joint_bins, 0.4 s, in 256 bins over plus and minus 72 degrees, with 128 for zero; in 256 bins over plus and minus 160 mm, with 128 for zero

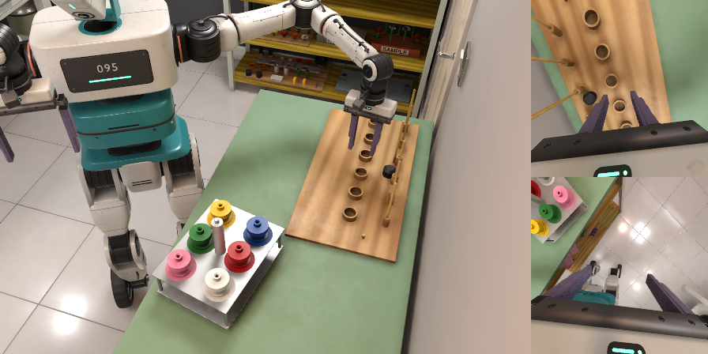R joints 130 41 -95 113 -54 98 -107, 341 -150 317, 0 0 -100, 0 -100 0, 128. L joints 83 109 -89 91 95 -83 -57, 255 643 87, 3 -4 -100, -62 -78 1, 52. Torso joints 399. Base. Camera 1232 155 1055, -68 14 -72, 21 98 -1

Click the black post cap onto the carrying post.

128 128 128 128 128 128 128 255 125 105 126 84 133 130 105 103 128 128 128 128
